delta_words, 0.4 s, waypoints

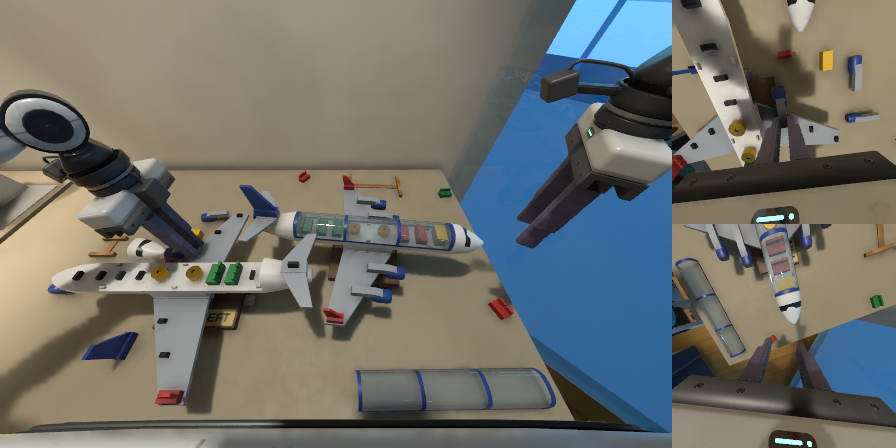R 312 275 234, 0 100 0, 50 0 87, 45. L -291 372 264, 18 98 0, 0 0 100, 13. Base. Head 0 49. Camera 476, 0 75 66, 100 0 0

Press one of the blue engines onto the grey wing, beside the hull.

R right 0 L open 15 B500500500 E500500
